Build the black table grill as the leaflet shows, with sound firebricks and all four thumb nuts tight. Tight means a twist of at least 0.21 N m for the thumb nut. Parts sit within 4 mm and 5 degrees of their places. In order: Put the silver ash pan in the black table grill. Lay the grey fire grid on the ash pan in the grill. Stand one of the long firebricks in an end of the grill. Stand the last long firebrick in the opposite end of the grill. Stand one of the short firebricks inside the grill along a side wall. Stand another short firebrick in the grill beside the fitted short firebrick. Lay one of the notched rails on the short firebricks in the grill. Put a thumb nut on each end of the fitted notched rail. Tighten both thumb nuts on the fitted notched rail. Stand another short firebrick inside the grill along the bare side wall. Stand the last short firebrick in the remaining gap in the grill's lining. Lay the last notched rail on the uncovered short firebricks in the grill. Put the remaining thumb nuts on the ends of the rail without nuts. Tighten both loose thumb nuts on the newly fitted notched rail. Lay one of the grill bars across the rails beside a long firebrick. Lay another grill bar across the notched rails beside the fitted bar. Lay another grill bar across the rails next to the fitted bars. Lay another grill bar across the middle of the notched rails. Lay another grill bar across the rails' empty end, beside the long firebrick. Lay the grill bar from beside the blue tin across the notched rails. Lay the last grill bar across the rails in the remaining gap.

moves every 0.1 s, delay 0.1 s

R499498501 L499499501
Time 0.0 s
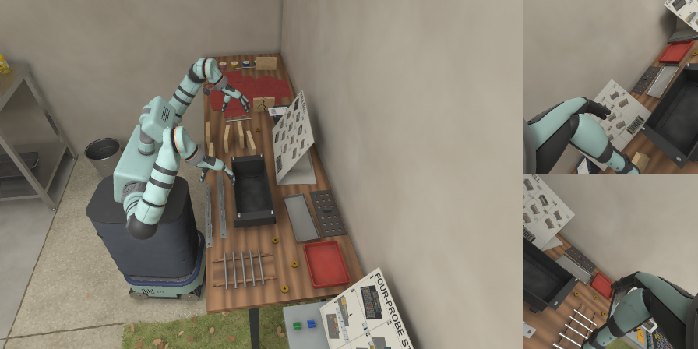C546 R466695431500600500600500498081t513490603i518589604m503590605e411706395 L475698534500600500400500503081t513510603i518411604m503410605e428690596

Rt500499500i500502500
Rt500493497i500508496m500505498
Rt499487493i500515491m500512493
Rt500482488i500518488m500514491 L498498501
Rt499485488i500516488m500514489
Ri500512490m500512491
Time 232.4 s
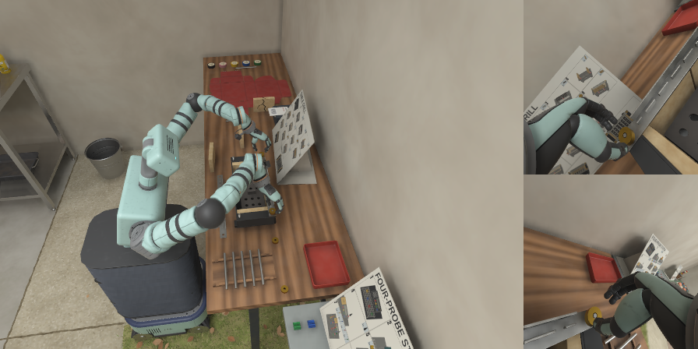C546 R514752449500600500572500430033t513516604i520561605m506562606e463698399 L501753534500600500400500501032t513483604i520438606m505439605e422721582

L499498498
hold
hold
R499500499500495500500 L499499499500495500500
R499501499500487500500 L499500499500487500500
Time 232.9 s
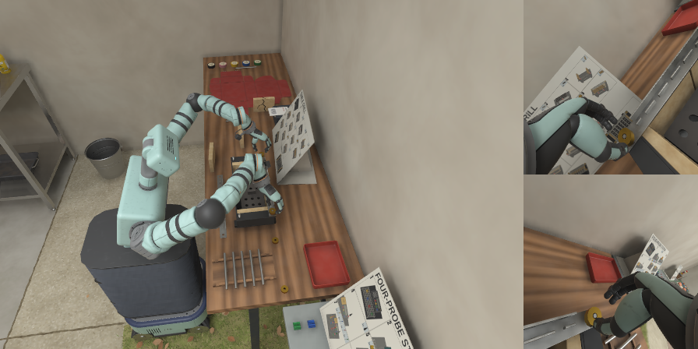C546 R514752449500600500572500430032t513517604i520561605m506562606e463698399 L501753534500600500400500501032t513483604i520438606m505439605e422720582

R498501499500482500500 L500500499500483500500
R498500499500481500500 L500500498501481500500
R499500499500481500500 L499500498501481500500
R499501500501482500500 L499501499500481500500
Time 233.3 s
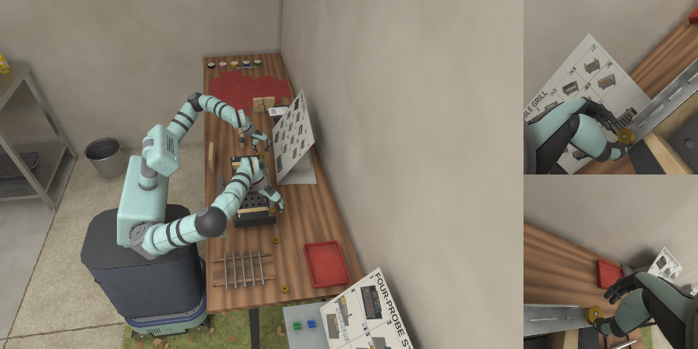C546 R514753449500600499586499449032t513517604i520561605m506562606e464701392 L502753534499600500403499477032t513483604i520438606m505439605e425718580

R498501500501482500500 L499501499500481500500
R498501500500481500500 L499500499501482500500
R498501500500481500500 L499500499501482500500
R498501500501481501500 L499500499500481499500
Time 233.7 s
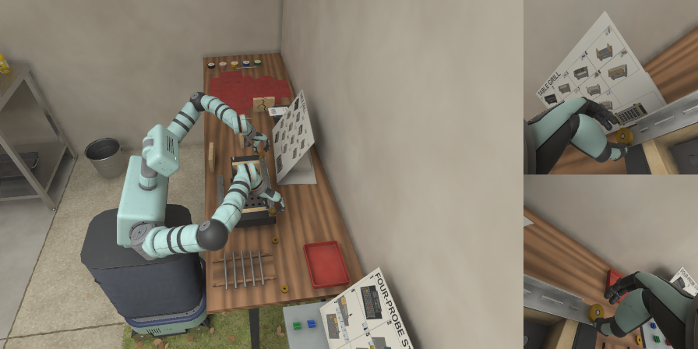C546 R514754449501600499597499476032t513517604i520561605m506562606e465707384 L502754534499600500413499450032t513483604i520438606m505439605e428715576

R498501499501481501500 L499500499500481499500
R498501499500481500500 L499501499501481500500
R499500500500482500500 L499501499501482500500
R499500501500482500500 L499500500500482500500
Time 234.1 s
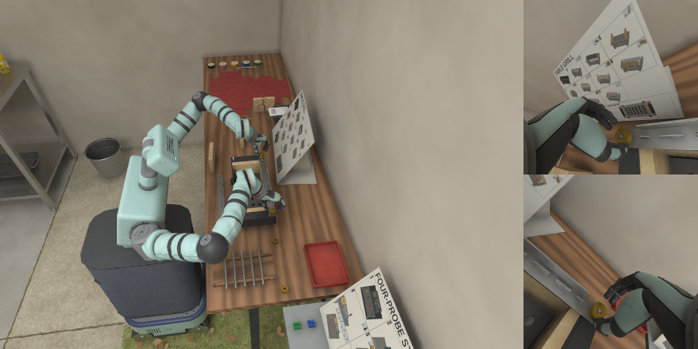C546 R513755449500600499600500505032t513517604i520561605m506562606e466712377 L502755534500600500431500427032t513483604i520438606m505439605e432711570

R498504501501486500500 L499503500500486500500
R498510500 L499510500
R499510500500499500500 L499509500500499500500
R499504500 L499503500
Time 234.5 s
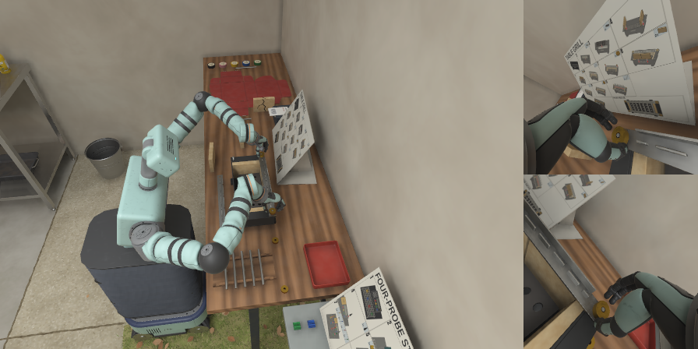C546 R513758450500600500597500524032t513517604i520561605m506562606e466717373 L502758534500600500447500415032t513483604i520438606m505439605e435709566

L498500500
Rm500499499 Li500501500
Rt500505500i500496500m500494499 Lt500495500i500506500m500505500
hold
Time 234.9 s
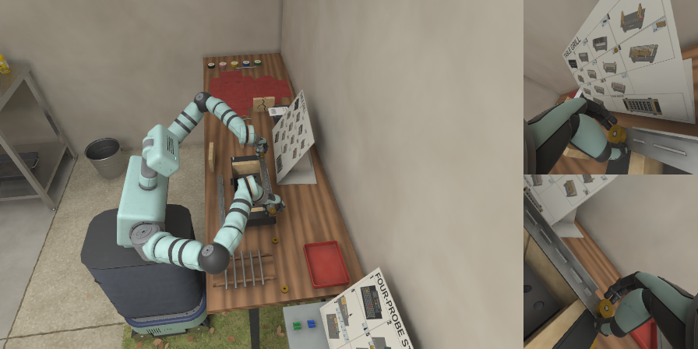C546 R513759450500600500597500524032t513517604i520561605m506562605e467718372 L502759534500600500446500416032t513483604i520438606m505439605e435709566

Ri500496500 Li500506500m500505500
Rt500499500i500496500m500496500 Lt500501500i500506500m500505500
Ri500496500m500496500 Li500501500m500505500
Ri500496500 Lt500498499i500502499m500501499
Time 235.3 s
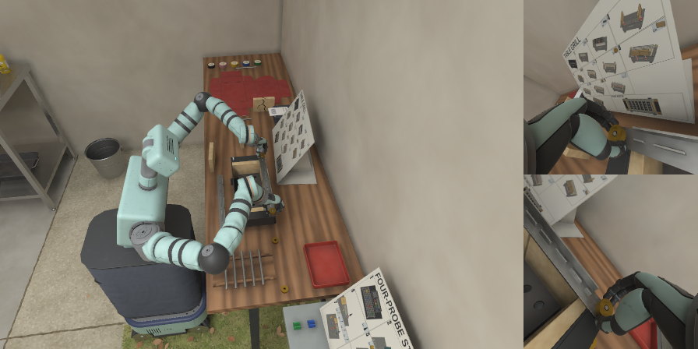C546 R513759450500600500597500524024t513520605i520557605m506556605e467718372 L502759534500600500446500416024t513480605i520443606m505444605e435709566

Ri500495500m500501500 Lt501479494i499510496m500507496
Rt501511498i499496499m499496499 Lt504465486i498517494m499513493
Rt503528491i498489496m499488495 Lt503468487
Rt504532487i498486494m499485493 Lm500514494
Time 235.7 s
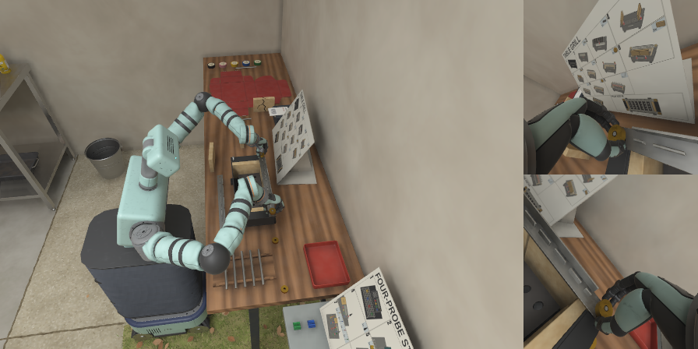C546 R513759450500600500597500524023t512519604i520554606m506555605e467718373 L502759534500600500446500416020t513478604i521446605m505446604e435709567

Rt504529488i498485494 Lt504468486i496517494m500514494
Rt505531487i497483494m499484493
Rt506534484i496481492m499482491 Lt504465482i496520492m500516492
Rt507538480i496479491m499481490 Lt503470486i498517493m501513494
Rt507540478i497478490m499480489 Lt504465483i498520492m500515493
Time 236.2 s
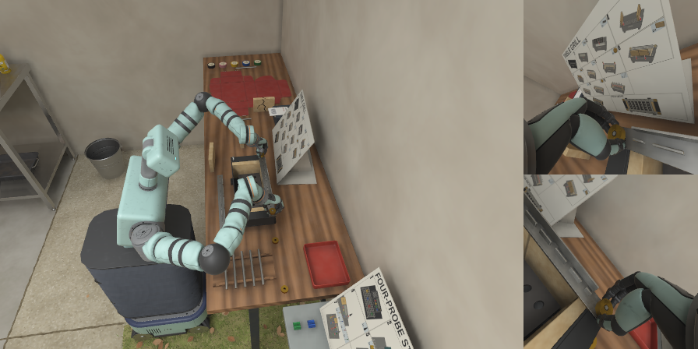C546 R513759450500600500597500525018t511523604i519554605m505553605e467718372 L502759534500600500446500416018t513477604i519446605m504446604e435709566

R499498500500505500500i499477490 L499498500500505500500t505461479i497522491m499518491
R499498499500513500500 L499498500500513500500t504464482i496519493m499516493
R498498502500518500500 L500498500500517500500t504462479i494519492m500518491
R498498502500519500500 L500498500500519500500t503460477i493519491m498519490
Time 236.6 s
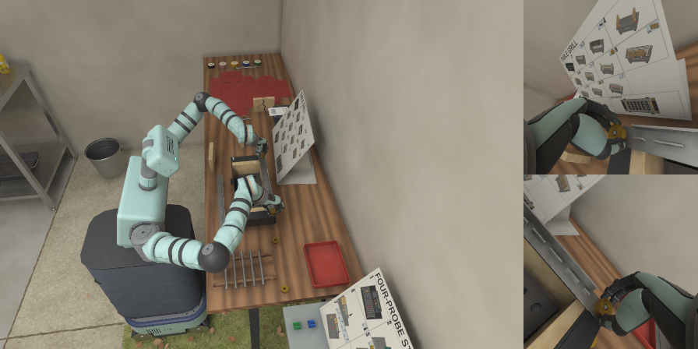C546 R513759449500600500599500516016t508524603i524552605m507553604e467716374 L502759534500600500439500421017t515477604i524448605m506446605e434711569

R498498501500519500500t514538479i493481491m497480489 L499498500500520499500
R498497500500519500500 L498498499500519499500
R498497500500514500500t517538479m497479489 L499498500500514500500
R498497502t517536479i490482491m500485492
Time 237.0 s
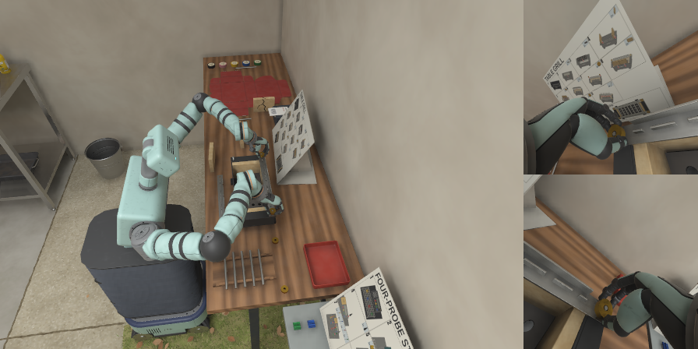C546 R513759449500600500599500487010t504526602i527549604m504549603e467711380 L502759533500600501419500441014t518475604i525451604m505446605e431715574

Rt518536479i489480490 Lt500463479i492515494m500520490
hold
R499497501500501500500t519536480i494476488
Rt510518494i496489496m502493497 L498498503500505500500t499463479i493516492m503520489
